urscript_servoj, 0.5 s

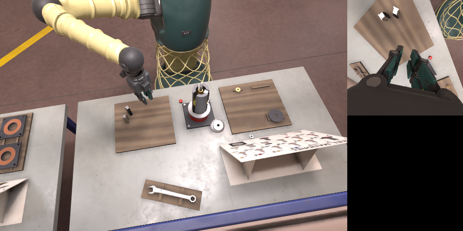R joints 134 51 59 108 -64 -86 10, 684 -261 206, 3 2 -100, -63 78 -1, 22. Torso joints 508. Base. Camera 1200 -154 993, -46 1 -89, 13 99 -6
servoj([2.3441, 0.8872, 1.0346, 1.8785, -1.1158, -1.4977, 0.1696])
rq_move(206)
set_torso([0.508])
set_base([0.000, 0.000, 0.0000])

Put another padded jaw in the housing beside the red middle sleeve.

servoj([2.3383, 1.0316, 0.9406, 1.9166, -1.2145, -1.5054, 0.1838])
